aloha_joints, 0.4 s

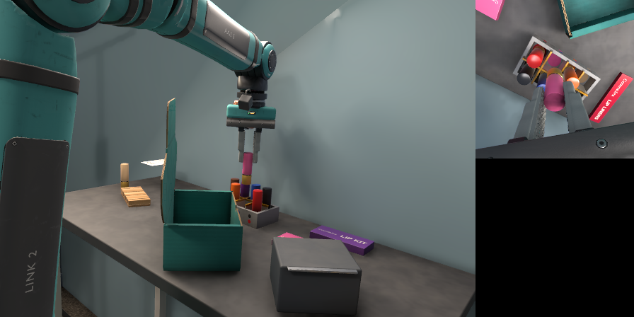R joints -15 3 96 0 80 -28, 671 162 157, 0 0 -100, -68 74 0, 21. Base. Camera -28 -395 329, 75 63 -19, 65 -76 6
[-0.259, 0.060, 1.678, 0.002, 1.404, -0.485, 0.20, 0.000, 0.000, 0.000]

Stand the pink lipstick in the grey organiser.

[-0.257, 0.075, 1.764, 0.002, 1.304, -0.487, 0.15, 0.000, 0.000, 0.000]
